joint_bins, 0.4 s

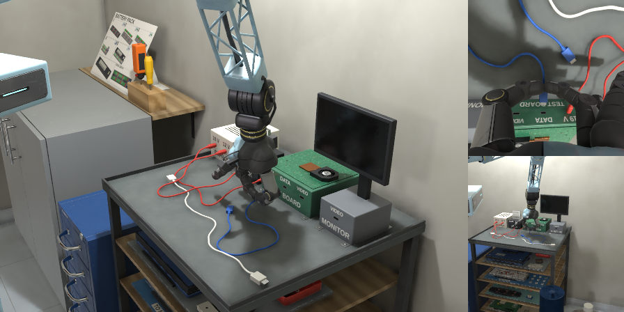R joints -27 66 31 99 -58 23 -62, 465 557 44, -3 17 -98, -92 39 10, 0, tips 0 -15 159, 30 126 156, 0 4 162, -30 108 169. Torso joints 680. Base. Camera 1010 -476 676, -46 79 -41, 86 51 0

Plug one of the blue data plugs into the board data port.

114 135 131 102 145 174 124 1 128 128 128 128 128 128 128 128 128 128 128 128 128 128 128 128
